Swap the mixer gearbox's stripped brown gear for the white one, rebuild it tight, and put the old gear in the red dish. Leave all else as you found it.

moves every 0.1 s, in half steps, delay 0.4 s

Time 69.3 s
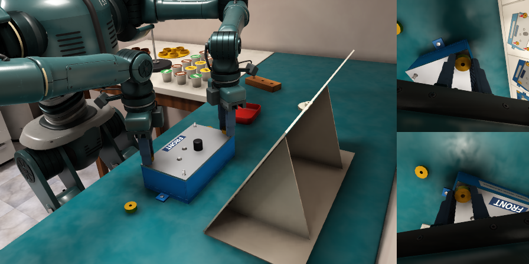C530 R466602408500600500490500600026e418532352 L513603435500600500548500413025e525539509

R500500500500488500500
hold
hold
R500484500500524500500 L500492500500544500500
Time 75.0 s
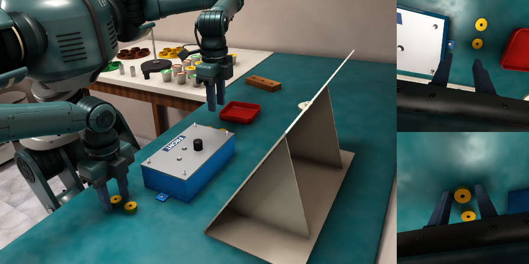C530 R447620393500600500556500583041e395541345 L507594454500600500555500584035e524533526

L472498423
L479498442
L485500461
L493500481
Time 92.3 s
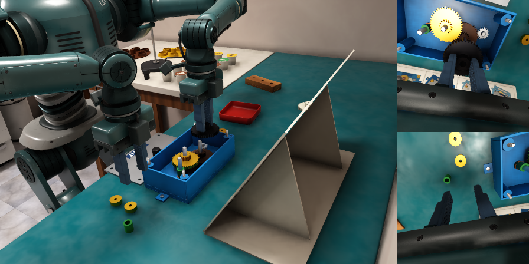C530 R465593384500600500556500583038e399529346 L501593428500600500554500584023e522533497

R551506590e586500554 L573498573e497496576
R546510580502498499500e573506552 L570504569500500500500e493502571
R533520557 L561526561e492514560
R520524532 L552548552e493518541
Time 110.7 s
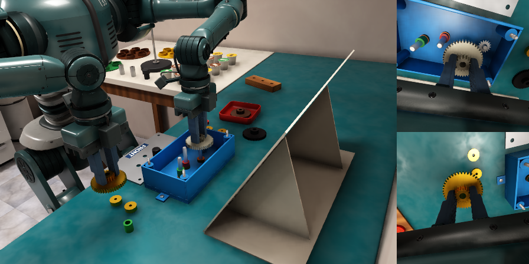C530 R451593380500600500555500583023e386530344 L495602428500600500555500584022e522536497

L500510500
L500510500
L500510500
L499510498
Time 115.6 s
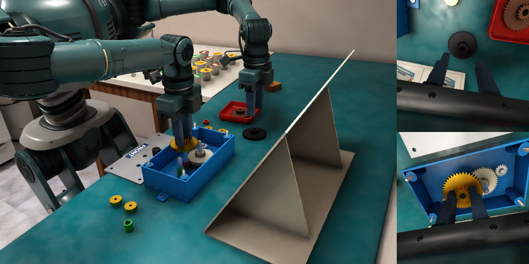C530 R486599420500600500555500583023e437531365 L534602461500600500555500584044e523536534

R498508501
R500508500
R500508500
R500508500
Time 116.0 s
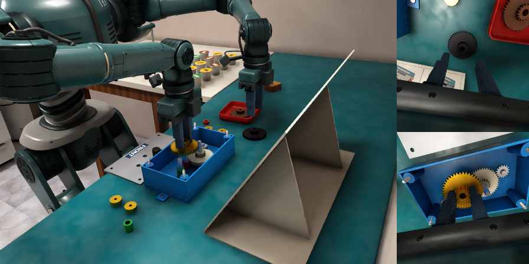C530 R486601420500600500555500583023e437533365 L534602461500600500555500584044e523536534

R500508500
R500508500
R498508501
R498508501
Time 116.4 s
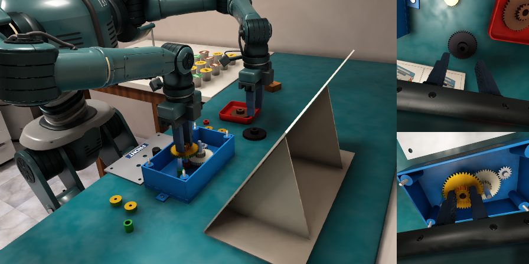C530 R486604420500600500555500583023e438534365 L534602461500600500555500584044e523536534

R498510501
R500510500
R500508500
R500508500
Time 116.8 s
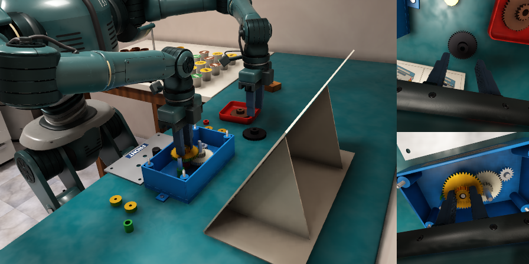C530 R486605420500600500555500583023e438535365 L534602461500600500555500584044e523536534

R500508500
R502508499
R502508501
R501508502
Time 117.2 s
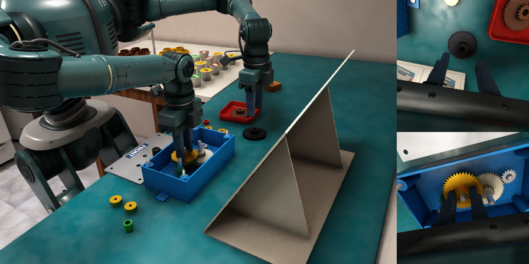C530 R486608420500600500555500583023e438536365 L534602461500600500555500584044e523536534

hold
R500500500
hold
hold
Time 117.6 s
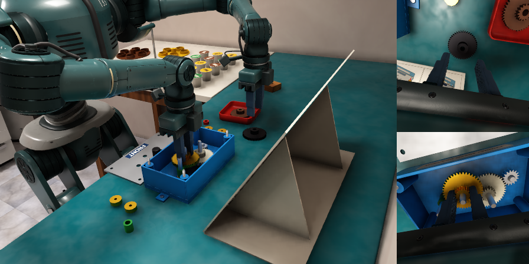C530 R486610420500600500555500583023e438537365 L534602461500600500555500584044e523536534

R500502500500500500515 L499516498
R500498500 L499534498
R500478500 L500546500
R499454498 L500548500
R496434495 L498548501
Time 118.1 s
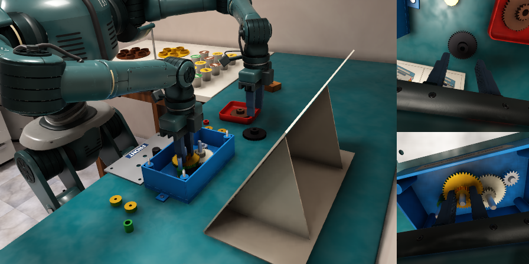C530 R486611420500600500555500583023e438538365 L534602461500600500555500584044e523536534

R492432486500500500511 L498544501
R478450459e463466471 L500532500
R459474431 L500520500
R448490413 L500510500
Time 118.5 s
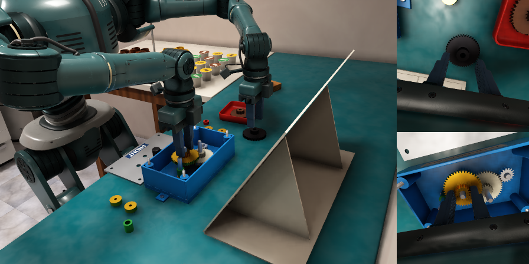C530 R486604420500600500555500583031e438535365 L534612461500600500555500584044e523539533

R444498406 L500504500500500500472
R443500404
R443500404
R444500406
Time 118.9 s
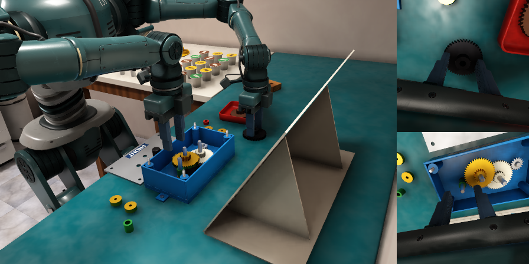C530 R480595409501600500555500583037e429529358 L534618461500600500555500584044e523542532

R447504409e408500478
R455520423
R466534441
R480542466
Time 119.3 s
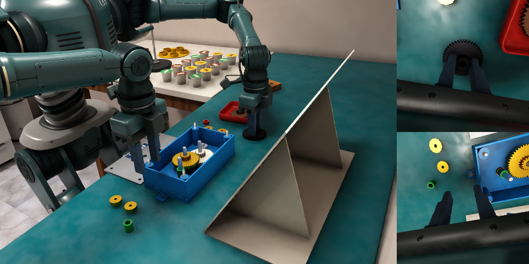C530 R467595389500600500555500583037e408530348 L534619461500600500555500584024e523543532

R492540486
R497524497
R500508500
hold
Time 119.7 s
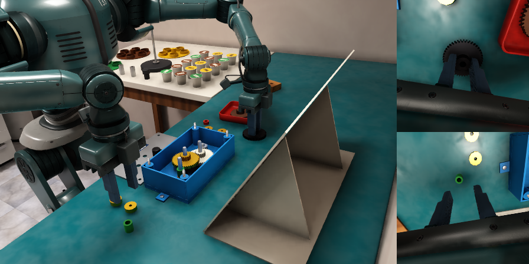C530 R458600374500600500555500583037e391532344 L534619461500600500555500584023e523543532

hold
R500520500 L500482500
R500542500 L500460500
R498556501 L499432498
R500558500 L494412493
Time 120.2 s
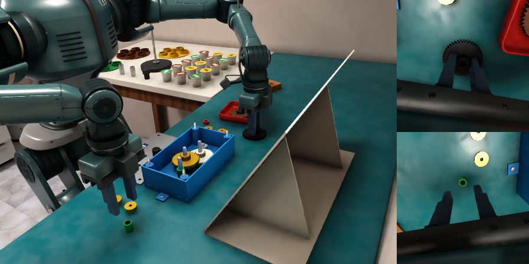C530 R458604373500600500555500584037e390534344 L534619461500600500555500584023e523543532

R500546500 L482408482
R498530501 L468420468
R498514501 L450450450e507474459
R500504500500500500476 L436476437e508482440
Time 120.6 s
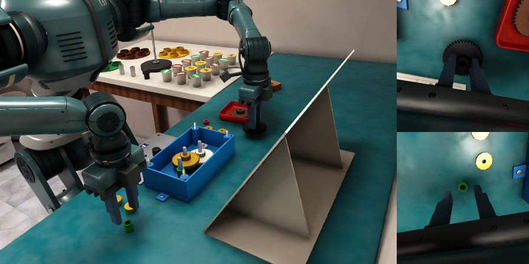C530 R458612373500600500555500583037e391537344 L534611461500600500555500584023e523540533

L430492429e506490427
L427498427
L427498425
L427498425
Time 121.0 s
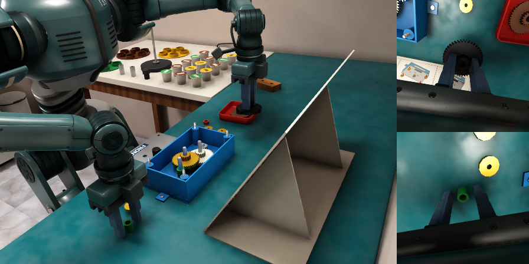C530 R458619373500600500555500583037e393540344 L528595454500600500555500584023e524533529

L427500427
L427500427
L427498425
L427500427
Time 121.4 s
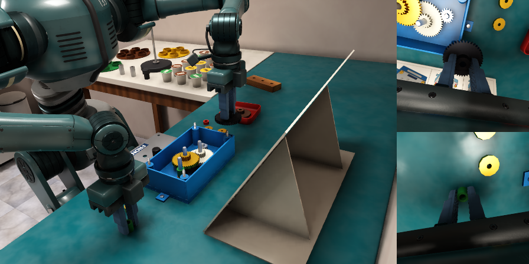C530 R458619373500600500555500583017e393540344 L512594439500600500555500584023e525532512

L433506434
L442512442
L462520461e477506455
L480526481e487504477
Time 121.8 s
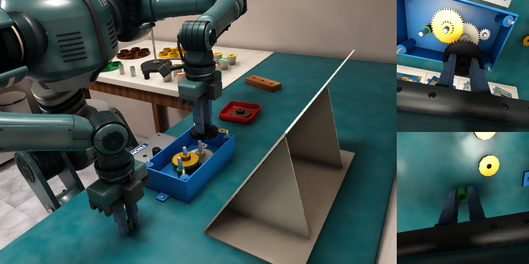C530 R458619373500600500555500583017e393540344 L496594423500600500555500584023e521532493

L495516495e495508491
L500504500e500504500
hold
L500498500
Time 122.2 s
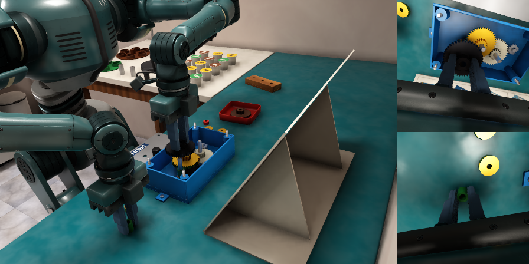C530 R458619373500600500555500584017e393540344 L484597411500600500555500584023e514534478

L500500500
L500502500
L501506502
L501508502
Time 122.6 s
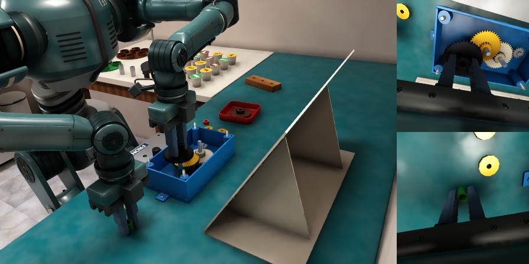C530 R458619373500600500555500584017e393540344 L483599410500600500555500584023e514535478

L500510500
L499510498
L499510498
L500510500
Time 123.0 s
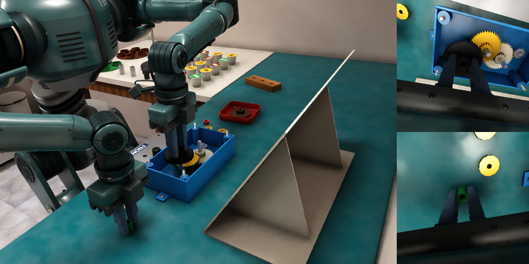C530 R458619373500600500555500583017e393540344 L483600410500600500555500584023e514535478

L498510501
L498510501
L500510500
L502510499
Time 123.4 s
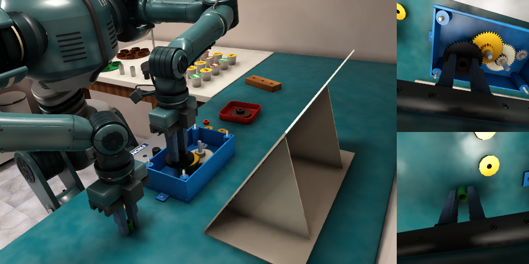C530 R458619373500600500555500583017e393540344 L483603410500600500555500584023e514537477

L500510500
L500508500
L500508500
L500510500
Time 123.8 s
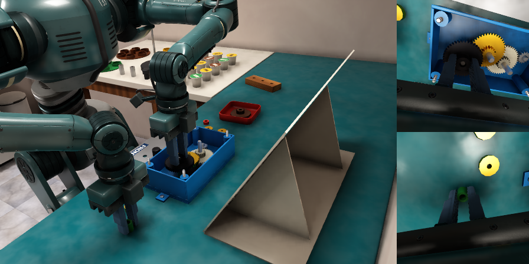C530 R458619373500600500555500583017e393540344 L483605410500600500555500584023e514538477

L499510502
hold
hold
L500500500
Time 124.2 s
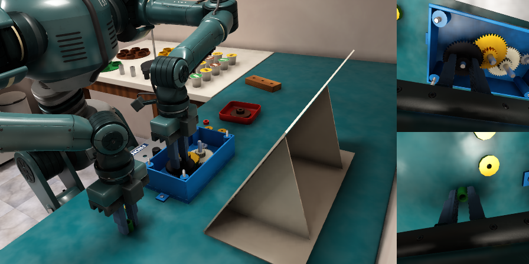C530 R458619373500600500555500584017e393540344 L483608410500600500555500584023e514539477

hold
L500502500500500500514
L500500500
hold
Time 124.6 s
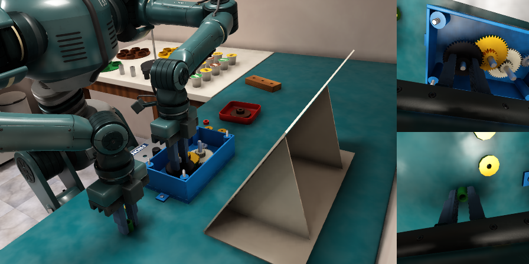C530 R458619373500600500555500584017e393540344 L483609410500600500555500584023e514540477

hold
R500498500 L500496500
R500482500 L500478500
R500460500e493478498 L501458502
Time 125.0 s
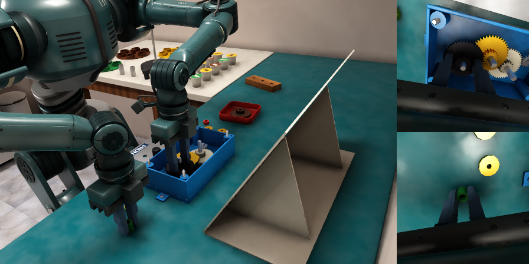C530 R458619373500600500555500584017e393540344 L483609410500600500555500584038e514540477

R501432504e493466498 L503446510e505484503
R506412507 L506446521
R517410524e499480498 L510462551e523468545
R529424544e537470506 L517480580
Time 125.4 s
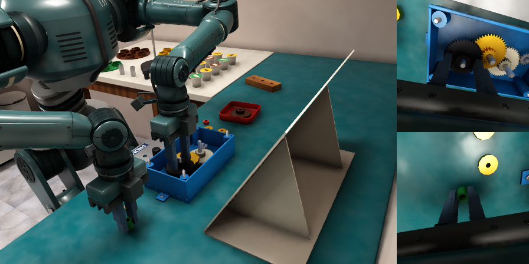C530 R458616373500600500555500584017e393540344 L483606410500600500555500584038e514539477

R546454566e573466514 L522492598
R559480581 L525498603
R561498589 L525502603
R561500589 L523502602
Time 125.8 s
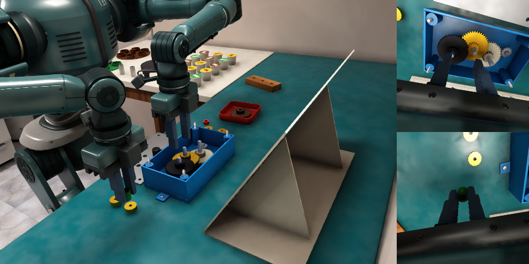C530 R460599376501600500555500583017e392533344 L485596418500600500555500584038e517534483

R561502589 L522502604
R561500591 L523500604
R561500591 L523500604
R560502587e582498562 L523500602
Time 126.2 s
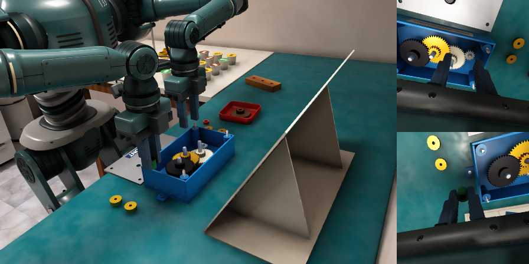C530 R472594394499600500555501583017e410529349 L490596440500600499555501584038e524532503

R557506582 L522500600
R550512573 L521504596
R533522549 L517522580
R515528525 L512536557
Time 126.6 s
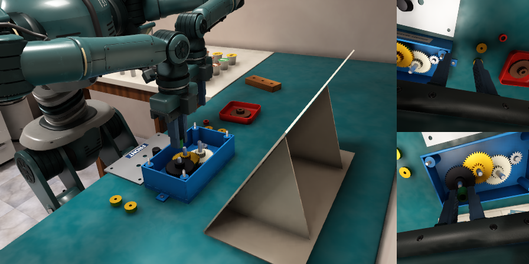C530 R487595415500600500555500583017e435529363 L496596465500600499555501584038e523532534

R506520507 L506542529
L503538512
L501522504
hold
